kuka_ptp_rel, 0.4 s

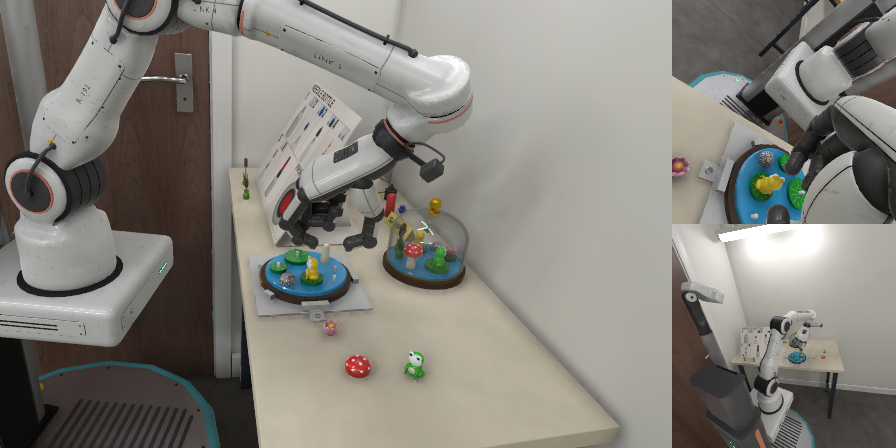R joints 9 26 81 -50 139 114, 527 -61 874, 4 19 -98, -100 0 -4, 21, tips 24 37 154, 24 97 157, 9 62 105, -14 57 94, -30 56 84. Torso joints 335. Base. Camera 520 -749 1233, 2 91 -42, 100 3 9

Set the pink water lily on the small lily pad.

PTP_REL {A1 -2.72, A2 -1.65, A3 2.56, A4 -8.27, A5 -7.04, A6 -3.39}
GRIP(21.0)
